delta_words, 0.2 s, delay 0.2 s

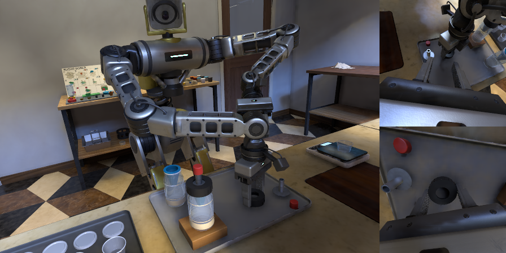R 145 408 554, 0 100 0, -70 0 -71, 57. L 188 271 675, -6 63 -78, -100 0 8, 43. Base. Camera 429, -3 33 95, 100 8 0

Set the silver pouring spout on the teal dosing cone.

R left 27 up 80 near 19 ccw 10 close 6 L right 30 down 42 near 46 tipaway 0 B500500500
